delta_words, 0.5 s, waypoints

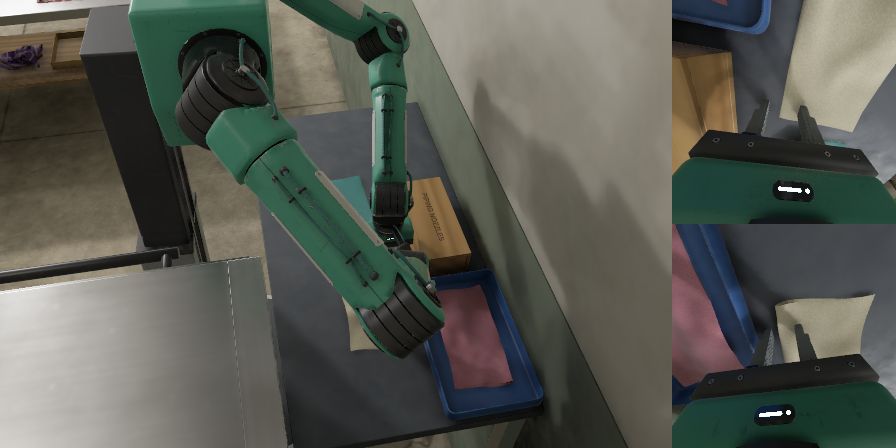R 138 1251 797, 1 100 0, -98 1 -18, 32. L 113 1251 983, 1 100 1, -99 2 -16, 43. Base. Camera 2126, 0 75 66, 100 0 0

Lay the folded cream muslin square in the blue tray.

R left 2 down 3 L left 3 down 3 near 1 B500500500
